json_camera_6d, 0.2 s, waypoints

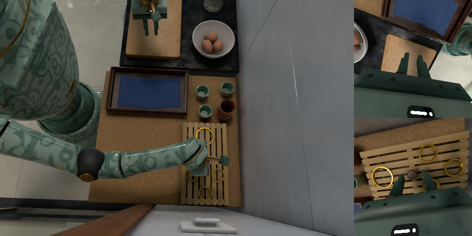R 99 152 857, 29 27 92, 4 96 -29, 46. L -92 -312 868, -3 45 89, -100 6 -7, 22. Base. Camera 914, 4 -30 -95
{"right": {"position": [0.099, 0.152, 0.857], "rotation": [0.956, -0.119, -0.267, 0.037, 0.956, -0.292], "gripper": 0.046}, "left": {"position": [-0.092, -0.312, 0.868], "rotation": [0.081, 0.892, -0.444, -0.996, 0.057, -0.067], "gripper": 0.022}, "base": [0.000, 0.000, 0.000]}

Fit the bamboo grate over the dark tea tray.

{"right": {"position": [0.105, 0.158, 0.873], "rotation": [0.955, -0.123, -0.271, 0.037, 0.952, -0.302], "gripper": 0.046}, "left": {"position": [-0.092, -0.312, 0.869], "rotation": [0.081, 0.892, -0.445, -0.996, 0.057, -0.068], "gripper": 0.022}, "base": [0.000, 0.000, 0.000]}
